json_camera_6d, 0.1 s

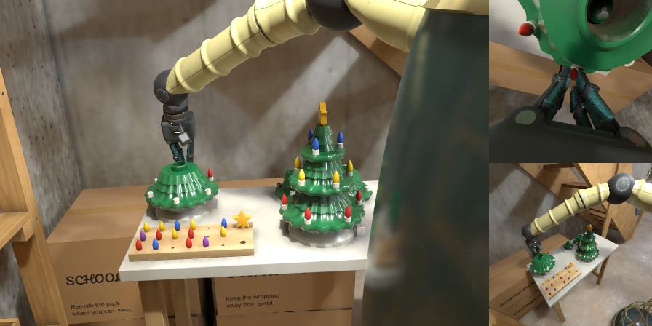R -163 -5 1155, 5 77 64, -100 6 2, 12. Base. Camera 504, -6 -93 -36
{"arm": {"position": [-0.163, -0.005, 1.155], "rotation": [0.023, 0.639, -0.769, -0.998, 0.056, 0.017], "gripper": 0.012}, "base": [0.000, 0.000, 0.000]}

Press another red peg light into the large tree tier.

{"arm": {"position": [-0.163, -0.001, 1.157], "rotation": [0.024, 0.640, -0.768, -0.998, 0.059, 0.018], "gripper": 0.000}, "base": [0.000, 0.000, 0.000]}
